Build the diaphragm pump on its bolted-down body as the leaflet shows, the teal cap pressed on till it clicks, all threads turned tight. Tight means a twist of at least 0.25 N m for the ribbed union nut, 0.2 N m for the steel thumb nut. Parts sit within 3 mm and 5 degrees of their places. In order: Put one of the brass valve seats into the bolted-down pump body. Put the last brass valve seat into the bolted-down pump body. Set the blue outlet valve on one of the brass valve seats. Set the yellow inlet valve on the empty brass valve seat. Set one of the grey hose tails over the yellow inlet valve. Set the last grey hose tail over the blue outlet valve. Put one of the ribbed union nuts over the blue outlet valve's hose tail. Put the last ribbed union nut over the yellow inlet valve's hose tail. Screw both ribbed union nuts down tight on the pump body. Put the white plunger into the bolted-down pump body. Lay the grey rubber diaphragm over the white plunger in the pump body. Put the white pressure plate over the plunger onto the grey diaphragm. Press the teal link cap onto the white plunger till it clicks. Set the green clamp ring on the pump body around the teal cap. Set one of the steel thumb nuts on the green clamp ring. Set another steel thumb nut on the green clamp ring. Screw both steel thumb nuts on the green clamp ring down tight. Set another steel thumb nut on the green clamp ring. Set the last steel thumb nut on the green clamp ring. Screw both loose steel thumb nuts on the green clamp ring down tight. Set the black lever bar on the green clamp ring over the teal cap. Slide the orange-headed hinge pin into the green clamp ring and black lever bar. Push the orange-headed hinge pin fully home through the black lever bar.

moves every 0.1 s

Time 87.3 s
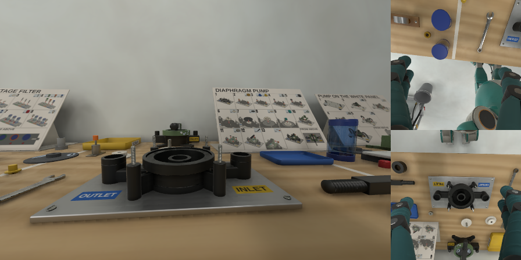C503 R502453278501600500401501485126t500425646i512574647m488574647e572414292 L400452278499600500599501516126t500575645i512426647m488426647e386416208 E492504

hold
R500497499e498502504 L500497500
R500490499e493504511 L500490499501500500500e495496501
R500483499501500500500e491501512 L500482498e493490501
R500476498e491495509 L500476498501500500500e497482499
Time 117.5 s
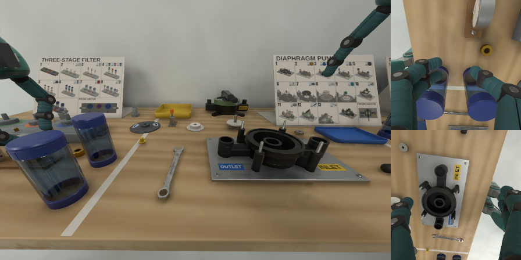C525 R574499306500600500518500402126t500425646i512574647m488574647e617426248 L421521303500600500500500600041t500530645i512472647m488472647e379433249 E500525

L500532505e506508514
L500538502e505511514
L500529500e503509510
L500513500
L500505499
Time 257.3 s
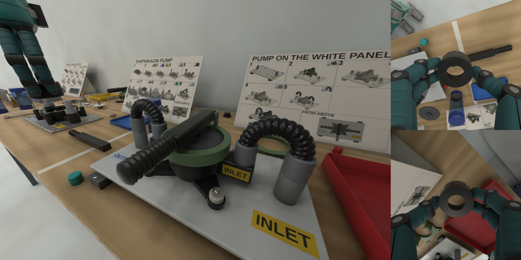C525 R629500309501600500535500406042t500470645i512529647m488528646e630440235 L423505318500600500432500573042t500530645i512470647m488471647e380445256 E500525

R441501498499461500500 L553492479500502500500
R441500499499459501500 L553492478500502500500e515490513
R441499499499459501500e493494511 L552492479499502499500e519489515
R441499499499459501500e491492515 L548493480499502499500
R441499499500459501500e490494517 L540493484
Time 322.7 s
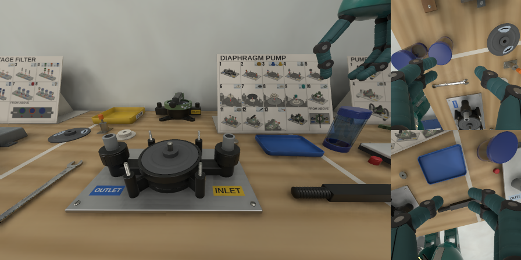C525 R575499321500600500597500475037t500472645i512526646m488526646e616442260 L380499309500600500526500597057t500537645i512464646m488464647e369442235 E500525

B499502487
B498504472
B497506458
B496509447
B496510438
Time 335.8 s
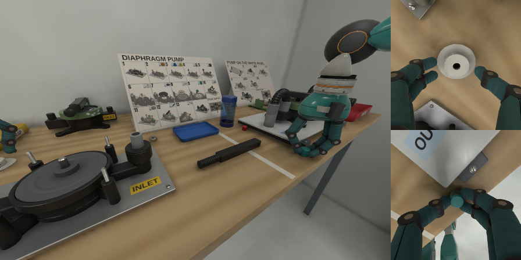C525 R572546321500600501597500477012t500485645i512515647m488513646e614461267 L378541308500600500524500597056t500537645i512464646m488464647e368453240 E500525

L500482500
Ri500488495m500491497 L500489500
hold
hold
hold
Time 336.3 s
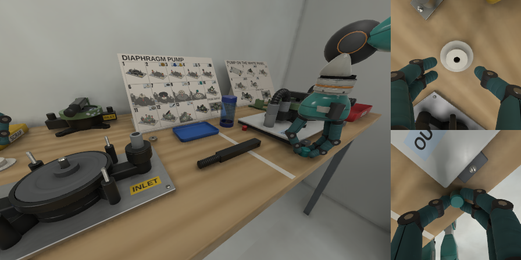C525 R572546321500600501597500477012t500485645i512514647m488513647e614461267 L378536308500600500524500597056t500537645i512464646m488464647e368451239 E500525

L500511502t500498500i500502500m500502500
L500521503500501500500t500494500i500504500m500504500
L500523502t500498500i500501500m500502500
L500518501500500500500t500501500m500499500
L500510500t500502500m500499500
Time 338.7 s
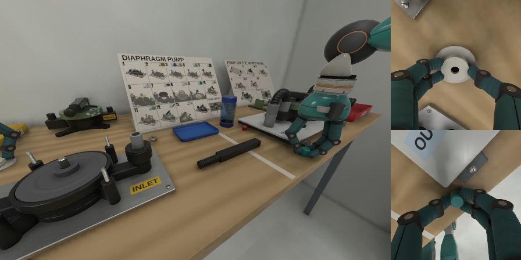C525 R572546321500600500597500477012t500485645i512514647m488513647e614461267 L378545308500600499524501597035t500526645i512474646m488475646e368455242 E500525

R500468500 L500467500
R500454500 L500453500i500506499
R500449499 L500447500t500493498
R499446499 L503444500m500506499
R495446497499500500500e499476494 L511447500t500491498i500507499
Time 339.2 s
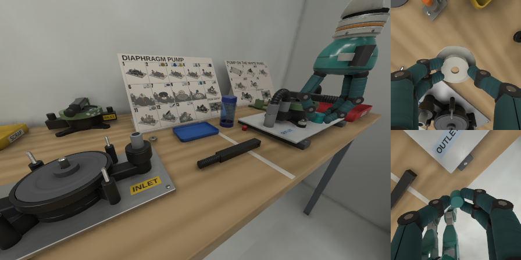C525 R572519321500600501597500477012t500485645i512514647m488513647e616451263 L379518309500600500524500597034t500526645i512474647m488475647e367448236 E500525

R485453488e498478495 L527460499t500492498
R475460479e497480496 L544473498m500506498e506489507
R470470473 L553486497i500507498e508492513
R468478472 L556492497e510495518
R471485476 L557495497e512494520
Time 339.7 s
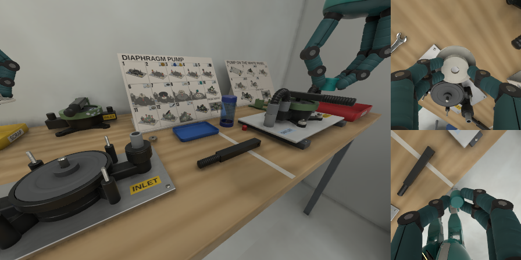C525 R557501308500600501597500477012t500485645i512514647m488513647e614440261 L405507308500600500524500597034t500526645i512474647m488476646e371443241 E500525

R478489482 L557495497
R488494490 L557496497
L558496497
R500500500499500501500 L558495497
L556495497
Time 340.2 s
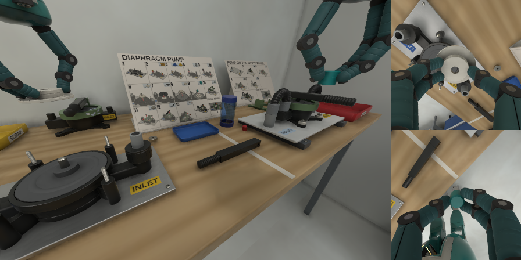C525 R553499305500600500597500477012t500485645i512514647m488513647e613438261 L437504306500600500524500597034t500526645i512474647m488476646e381440255 E500525

L556495497e530492528
L556495497e534491528
L556495497499500499500e536493527
L557496496
L557494497
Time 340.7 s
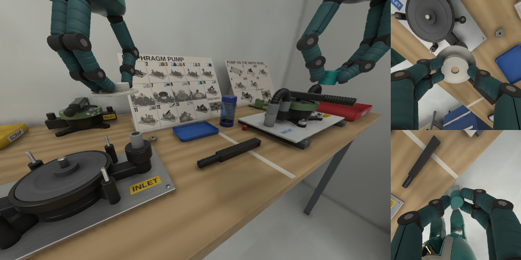C525 R553499305500600500597500477012t500485645i512514647m488513647e613438261 L468501305500600500524500597034t500526645i512474647m488476646e400436271 E500525

L556495497
L554496497
L551496497
L542496498
L531497498
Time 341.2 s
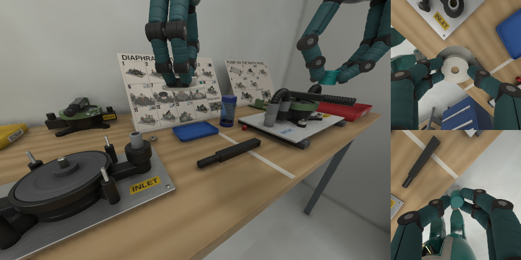C525 R553499305500600500597500477012t500485645i512514647m488513647e613438261 L495499304500600500524500597034t500526645i512474647m488476646e423435280 E500525

L517499499
hold
hold
L499500500
B500500501
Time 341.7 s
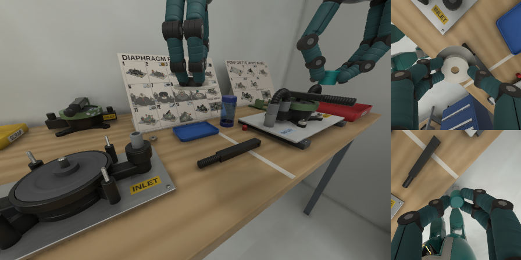C525 R553499305500600500597500477012t500485645i512514647m488513647e613438261 L498499304500600500524500597034t500526645i512474647m488476646e427435281 E500525

B500500508
B501500520
B502500534
B502500547
B503500558
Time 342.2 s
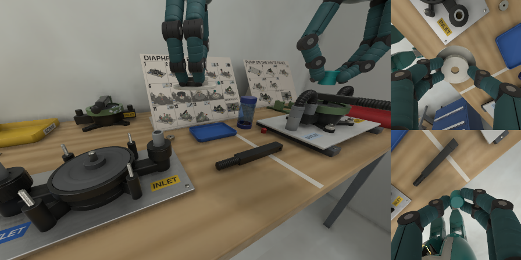C525 R553499305500600500597500477012t500485645i512514647m488513647e613438261 L498499304500600500524500597034t500526645i512474647m488476646e427435281 E500525

B503500566
B503500570
B503500571
B503500571
B503500567
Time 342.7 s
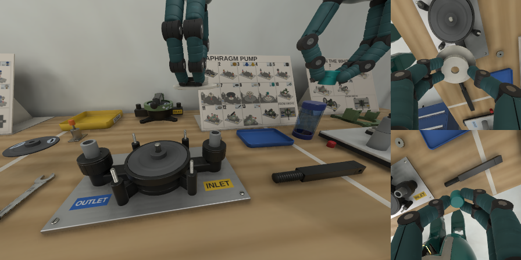C525 R553499305500600499597500477012t500485645i512514647m488513647e614438258 L498499304501600500524500597034t500526645i512474647m488476646e429435283 E500525

B503501559
B502501550
B502500538
B501500525
B500500510
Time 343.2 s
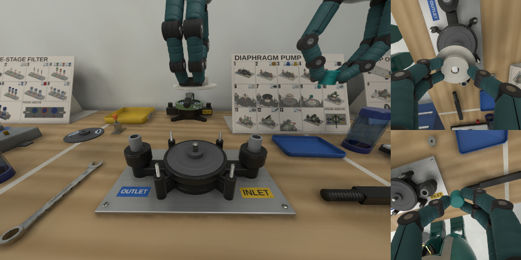C525 R553499305500600499597500477012t500485645i512514647m488513647e613438261 L498499304501600500524500597034t500526645i512474647m488476646e427435281 E500525

hold
hold
hold
hold
L500516502
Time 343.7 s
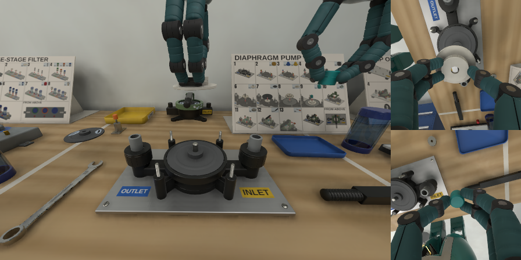C525 R553499305500600500597500477012t500485645i512514647m488513647e613438261 L498500304501600500524500597034t500526645i512474647m488476646e427435281 E500525

L500533503500501500500
L500543504
L500543504
L499537502
L500527500
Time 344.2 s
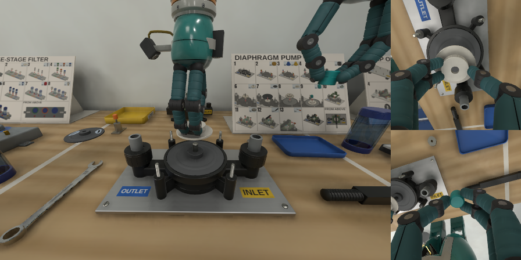C525 R553499305500600500597500477012t500485645i512514647m488513647e613438261 L498521306500600500525500597034t500526645i512474647m488476646e428446285 E500525

L500514500
L500504500
hold
hold
L500501500
L501503499501500501500
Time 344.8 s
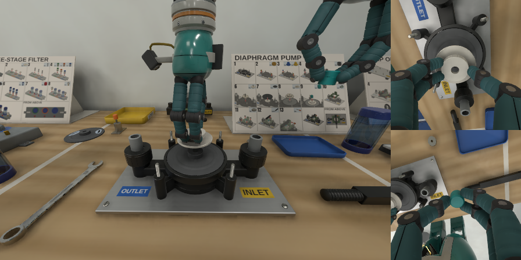C525 R553499305500600500597500477012t500485645i512514647m488513647e613438261 L498523306500600500525500597034t500526645i512474647m488476646e428448285 E500525

L501505499501501502500
L501506499501501502500
L501506499
L501505499
L500505500
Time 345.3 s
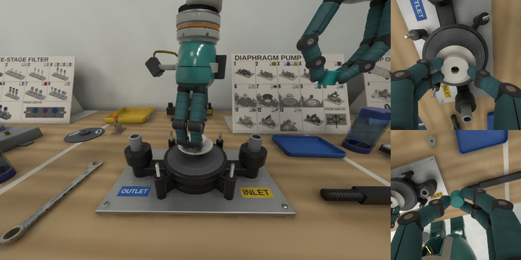C525 R553499305500600500597500477012t500485645i512514647m488513647e613438261 L498527305498600501526499597034t500526645i512474647m488476646e430449286 E500525

L500506500
L500506500
L500505500
L500505500
L500506500
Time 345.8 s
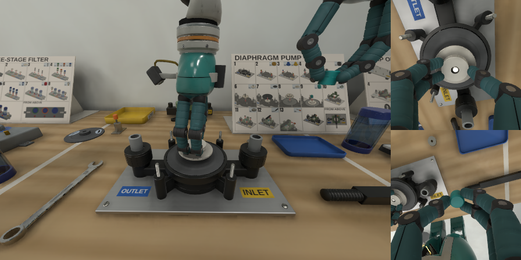C525 R553499305500600500597500477012t500485645i512514647m488513647e613438261 L498530305498600501526499597034t500526645i512474646m488476646e430451286 E500525

L500506500
L500505500
L500505500
L500506500
L500505500
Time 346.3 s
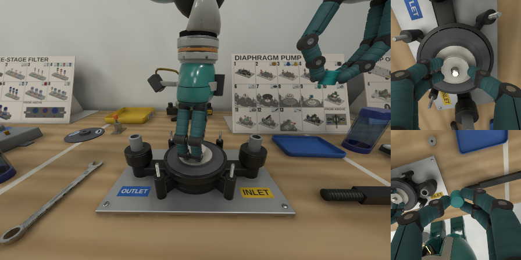C525 R553499305500600500597500477012t500485645i512514647m488513647e613438261 L498533305498600501526499597034t500526645i512474646m488476646e431452286 E500525

L500500500
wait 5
Li500506499m500505500
Lt500497499i500503500m500502500
Lt500501500i500499500m500499500
Lt500502500i500498500m500498500
Lt500503500i500497500m500497500
L500498500t500504500i500496500m500496500
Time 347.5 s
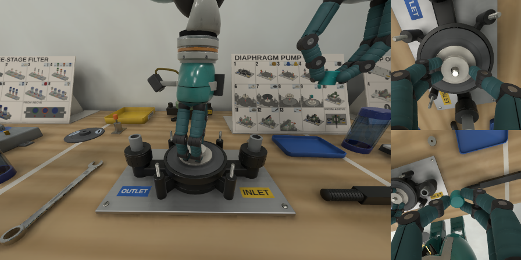C525 R553499305500600500597500477012t500485645i512514647m488513647e613438261 L498532305498600501526499597038t500528645i512472647m488474646e430452286 E500525

L500484500t500506500i500494500m500493500
L500467500t500499500i500501500m500499500
L498454500500496500500t500498500
R497501500 L492450501500492500500
R483503500 L473461502500489500500t500499500
